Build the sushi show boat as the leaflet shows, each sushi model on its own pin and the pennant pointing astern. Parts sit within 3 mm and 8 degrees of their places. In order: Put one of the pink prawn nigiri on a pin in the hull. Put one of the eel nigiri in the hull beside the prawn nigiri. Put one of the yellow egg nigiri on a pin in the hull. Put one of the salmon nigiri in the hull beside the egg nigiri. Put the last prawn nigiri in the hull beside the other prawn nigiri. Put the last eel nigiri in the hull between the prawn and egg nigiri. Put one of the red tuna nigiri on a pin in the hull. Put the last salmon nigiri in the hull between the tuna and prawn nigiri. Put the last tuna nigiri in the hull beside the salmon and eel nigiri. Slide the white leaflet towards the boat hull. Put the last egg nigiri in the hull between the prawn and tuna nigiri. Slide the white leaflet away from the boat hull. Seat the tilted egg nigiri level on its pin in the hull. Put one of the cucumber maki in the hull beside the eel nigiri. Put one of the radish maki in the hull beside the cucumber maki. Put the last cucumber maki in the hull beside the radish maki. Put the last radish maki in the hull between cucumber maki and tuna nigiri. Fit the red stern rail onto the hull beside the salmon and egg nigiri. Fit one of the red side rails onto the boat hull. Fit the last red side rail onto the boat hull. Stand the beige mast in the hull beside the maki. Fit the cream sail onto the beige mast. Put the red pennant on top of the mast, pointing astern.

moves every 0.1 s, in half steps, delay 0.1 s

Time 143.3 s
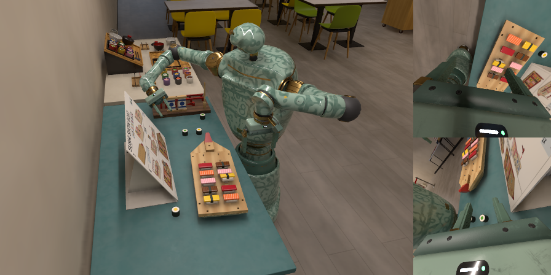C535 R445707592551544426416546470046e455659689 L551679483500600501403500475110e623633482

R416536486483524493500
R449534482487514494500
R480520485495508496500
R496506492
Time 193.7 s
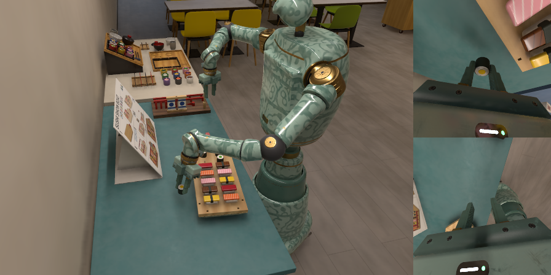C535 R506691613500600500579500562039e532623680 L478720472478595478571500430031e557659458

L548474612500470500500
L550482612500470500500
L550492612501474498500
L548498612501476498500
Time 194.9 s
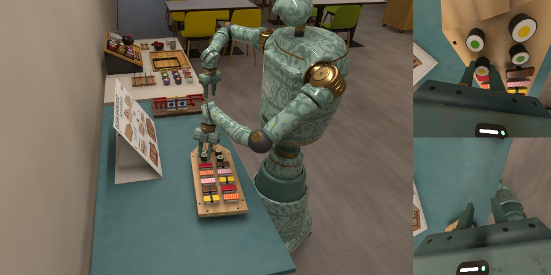C535 R506691613500600500579500562039e532623680 L499721520488595472592500462031e552668480

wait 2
L502500501
L504502501
L506504502
L504506499
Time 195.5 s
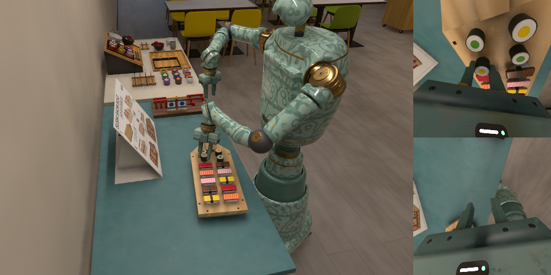C535 R506691613500600500579500562039e532623680 L499721521488595472592500462031e552668480

L503510499
L500512500
L502510501
L502508501
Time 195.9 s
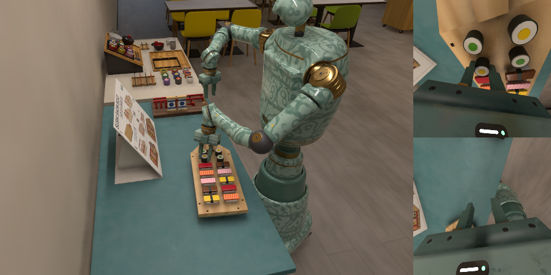C535 R506691613500600500579500562039e532623680 L500723520488595472592500461031e553669480

L500510500
L500510500
L500506500
L500502500
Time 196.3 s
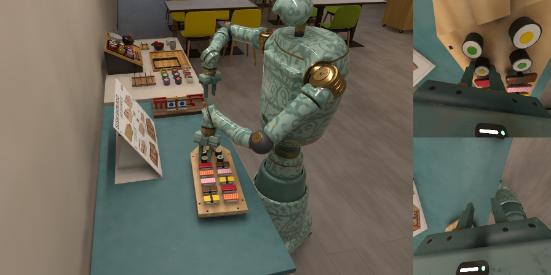C535 R506691613500600500579500562039e532623680 L500725521488595472592500461031e553670481

hold
hold
R503500503500500500487 L500500500500500500510
R507498504 L500500500500500500508
R507498504
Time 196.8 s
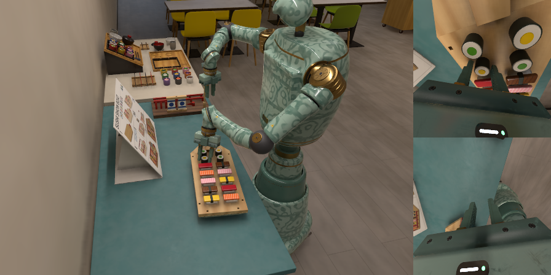C535 R507691613500600500579500562026e532623680 L500726521488595472592500461040e553670481

L502494501
L502474501
L501448498
L505416491503500499500e482466471
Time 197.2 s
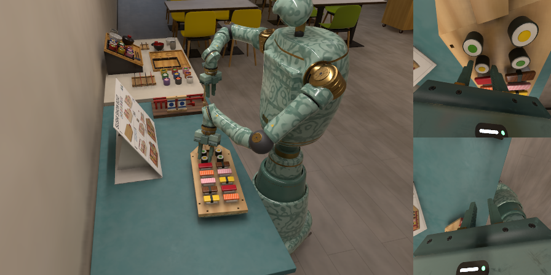C535 R507691613500600500579500562026e533623681 L500722521488595472592500461039e553669481

L512396481505500497500
L523394459508500496500
L534404437510500495500e497424403
L545420418513498492500e519426388
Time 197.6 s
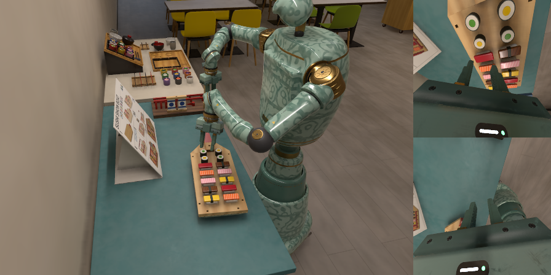C535 R507691613500600500579500562026e533623681 L503702515489596476592501461039e550661471

L553436406516498490500
L559450401518500491500
L559460399518500491500
L560472395516500490500
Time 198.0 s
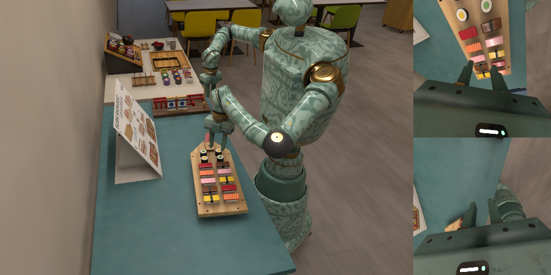C535 R507690613500600500579500562026e533623681 L515688493494599489592501461039e563647443

L561482393515500492500e607486427
L561494393513500493500e612492439
L559506399511500493500e607490452
L543520423e583496470
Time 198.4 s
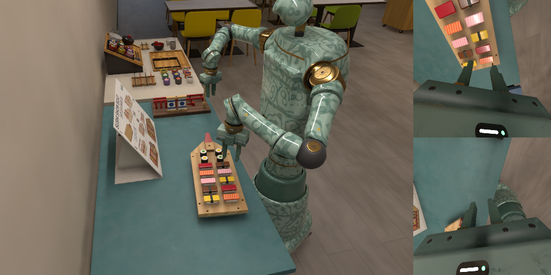C535 R507691613500600500579500562026e533623681 L526686473498600497592501461039e580646432

L526526452503500497500
L513520479
hold
hold
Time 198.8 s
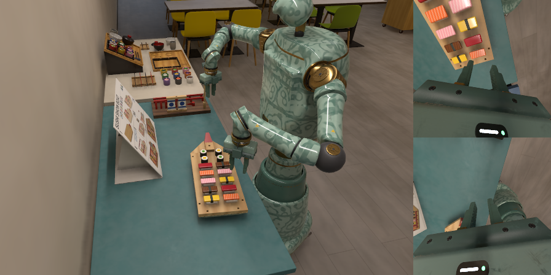C535 R507691613500600500579500562026e533623681 L531690464500600500592500461039e593645428

L500500500
B500500501
B502501508
B506504521
B510507536
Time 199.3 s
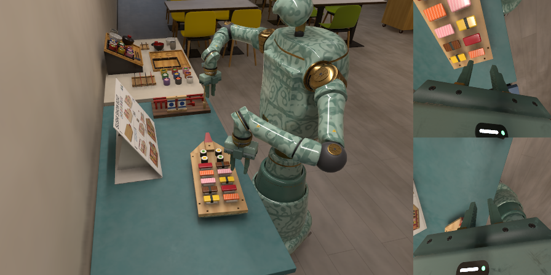C535 R505690610500600500577500564026e529623678 L533690462500600500593500463039e596645427

B514509550
B517511560
B519513569
B519514573
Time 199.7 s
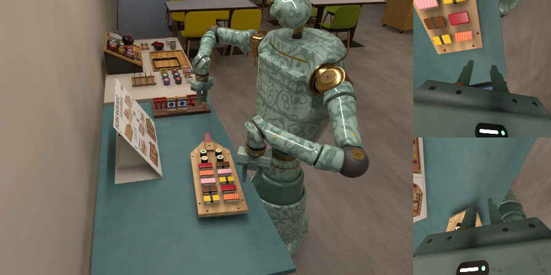C535 R495691590500600500567500574026e512623664 L543690447500600500597500477039e608645422

B519514574
B519513572
B518512567
R499500502 B516511558
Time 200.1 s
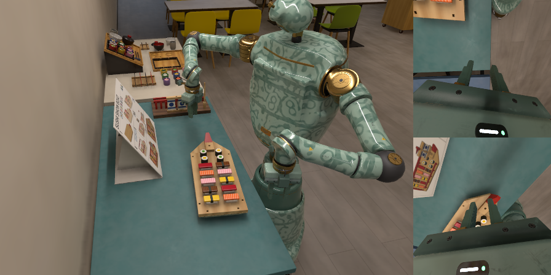C535 R485690558500600500550500587026e487623634 L563690428500600500600500498039e631645418

B513509547
B509506532
B504503517
hold
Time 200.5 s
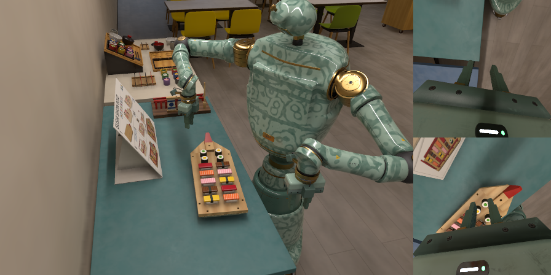C535 R483690538500600500539500592026e473623611 L576690419500600500599500511039e647645418

hold
hold
hold
hold
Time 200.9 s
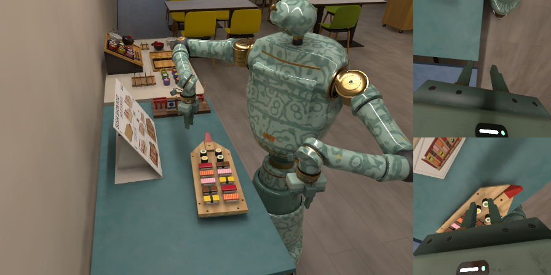C535 R483691538500600500539500592026e473623610 L576690420500600500599500511039e648645418

hold
R497498501
R477494493
R452490487500498500500
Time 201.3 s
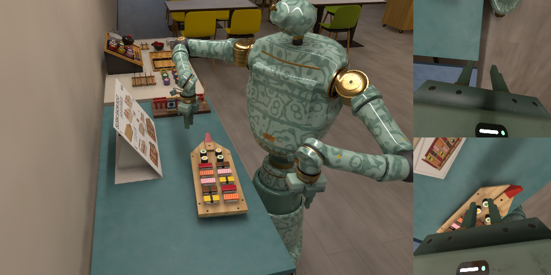C535 R482690538500600500539500592026e473623610 L576690420500600500599500511039e648645418

R419486491500494500500
R395482500500492500500
R385482518498490499500
R385486539498488499500
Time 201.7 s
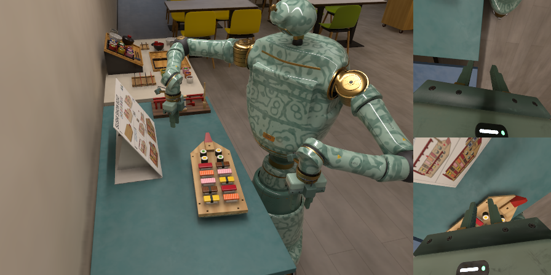C535 R461687537501600500534500594026e472621609 L576690420500600500599500511039e648645418

R393490560499486502500
R399494575499486502500
R410498587500484500500
R418502594500484500500
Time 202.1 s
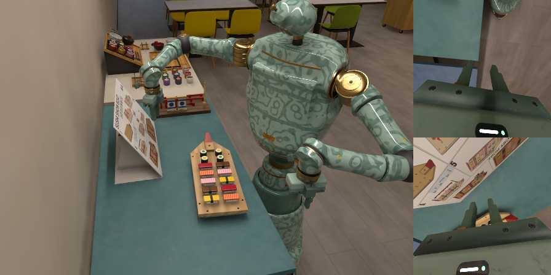C535 R439686552501600500524500597026e475620614 L576690420500600500599500511039e648645418

R426504600499482502500
R432508609499482502500
R441510613499482502500
R449514616501482503500
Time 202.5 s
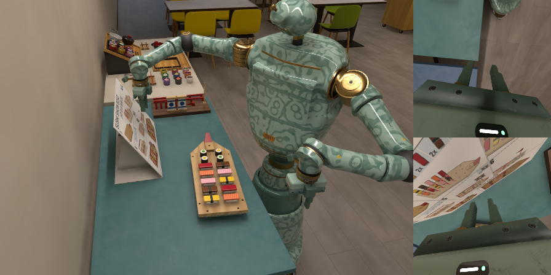C535 R425687570501600499512501599026e478620619 L576690420500600500599500511039e648645418

R459516617501482503500
R464518619499480502500
R474522622500480500500
R482524624502482501500
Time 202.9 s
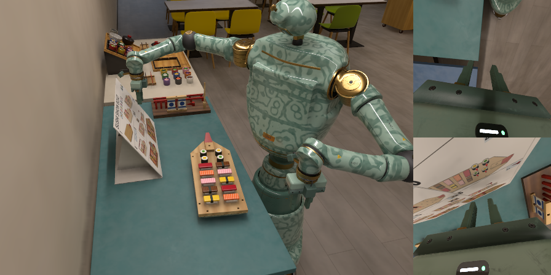C535 R416691595500600499499501600026e481620624 L576690420500600500599500511039e648645418

R491528621501482503500
R502532620499484502500
R514536620499484502500
R526538615502484501500
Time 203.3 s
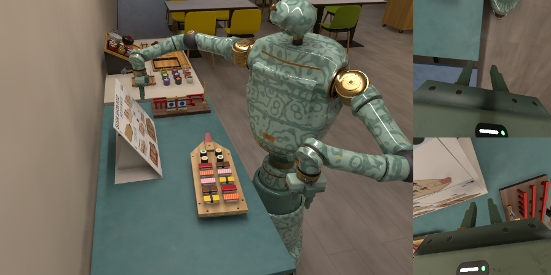C535 R415698621500600499486501599026e484620627 L576690420500600500599500511039e648645418

R541542608502486501500
R555546597502488501500
R568550584501490503500e533496534 Le500500500
R574550570499492502500
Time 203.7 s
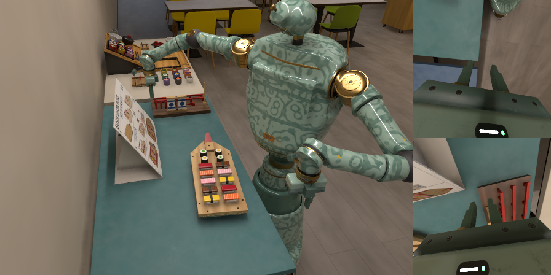C535 R424708643500600500477500597026e488620630 L576690420500600500599500511039e648645418

R563544545500494500500
R543534528
R520518510
R508506502
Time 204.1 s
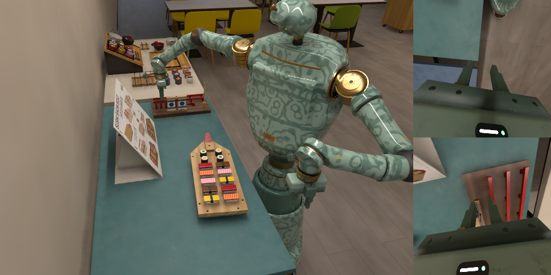C535 R436717651500600500473500596026e493619636 L576690420500600500599500511039e648645418

hold
hold
R502482501
R504468508
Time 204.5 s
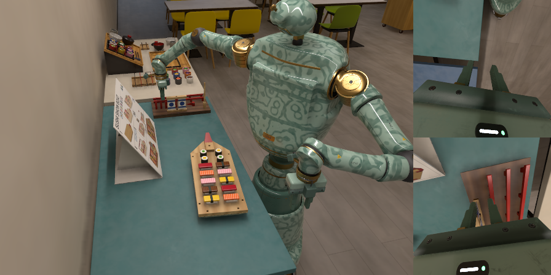C535 R436717651500600500473500596026e493619636 L576690420500600500599500511039e648645418

R511480525500504500500
R519506540
R514526534498504499500
R507530519
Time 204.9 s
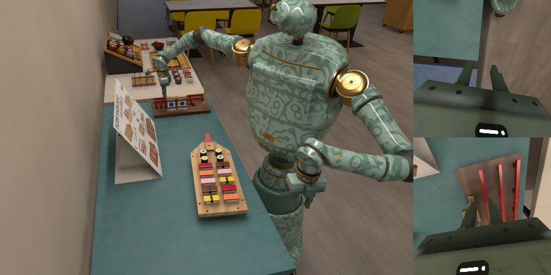C535 R439715657500600500475500597026e495618637 L577690420500600500599500511039e648645418

R502518507
R501506503
hold
hold
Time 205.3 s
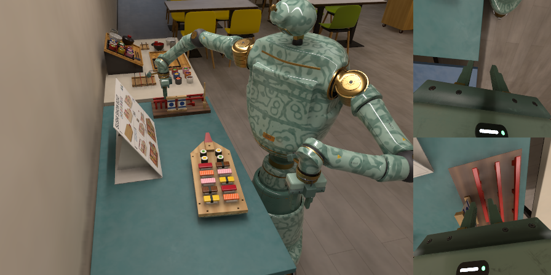C535 R439718659500600500476500597026e493620635 L577690420500600500599500511039e648645418

R498516499
R498534499
R496544499501500503500
R497542501
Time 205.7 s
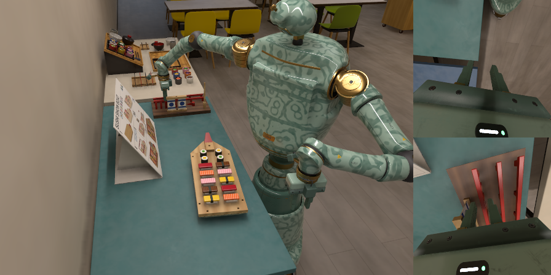C535 R439724659500600500476500597026e488624631 L576690420500600500599500511039e648645418

R497532501
R498520499e492522485
R500510500
hold
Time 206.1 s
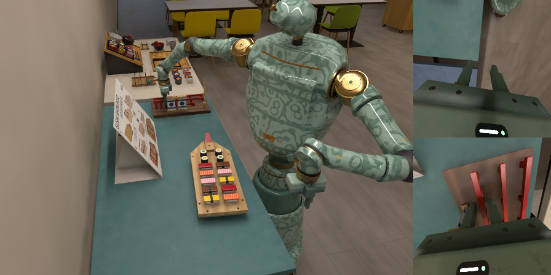C535 R439730659500600500477500597026e485628627 L576690420500600500599500511039e648645418

hold
R500498500500500500474
hold
hold
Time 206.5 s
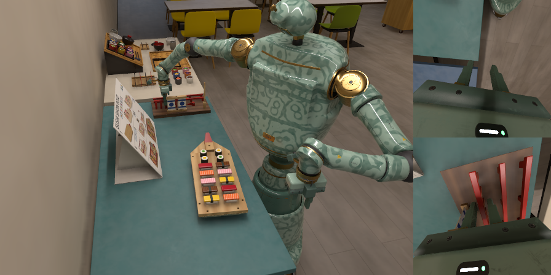C535 R439730659500600500477500597009e485628627 L576690420500600500599500511039e648645418

hold
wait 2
R502488501
R502472501
R502450501
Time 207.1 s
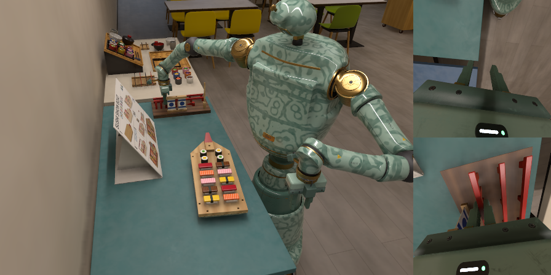C535 R439729659500600500477500597009e486627628 L576690420500600500599500511039e648645418

R503432499e536448539 Le502500501
R497408495
R487392489
R460400466
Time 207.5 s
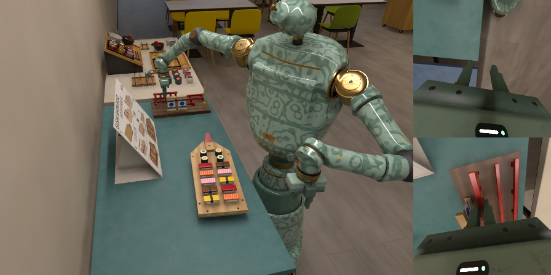C535 R439715659500600500476500597009e493617635 L576690420500600500599500511039e648645418

R440418443499502497500
R437434419
R450442405e488500492
R465448390
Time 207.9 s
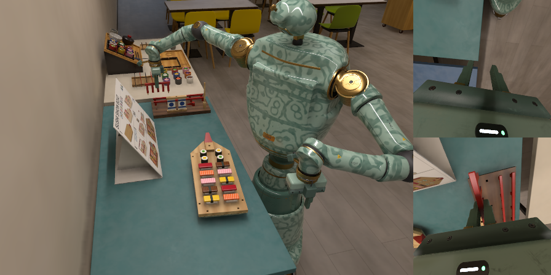C535 R428697648500600500477500597009e494611636 L576690420500600500599500511039e648645418

R477454386
R487462381500502500500
R494466379
R504470375
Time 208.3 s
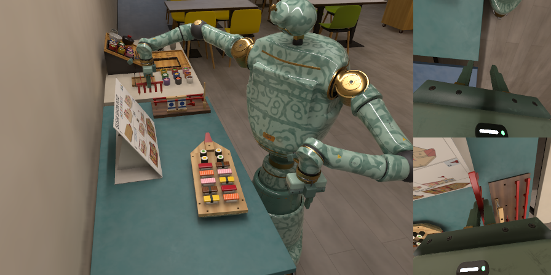C535 R423685621499600501478499598009e492610634 L576690420500600500599500511039e648645418

R510474377
R514478376499502497500
R518482376
R523484375
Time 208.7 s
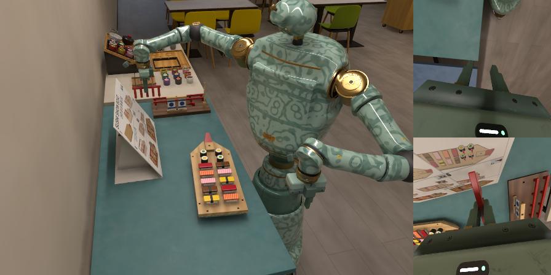C535 R425680599500600501479499598009e489612632 L577690420500600500599500511039e648645418

R526486378
R528488379498502499500
R530492377
R534494379500502500500e461532444
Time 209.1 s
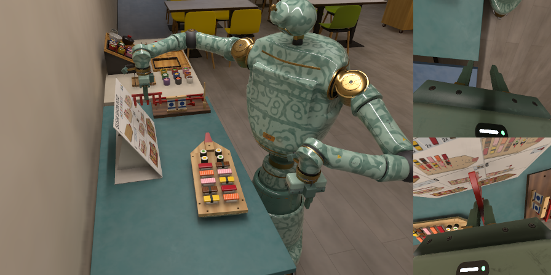C535 R431676569500600500480500598009e480622621 L576690420500600500599500511039e648645418

R536496379500502500500e460524435
R538496380e462524429
R542498381e464528421
R544500382
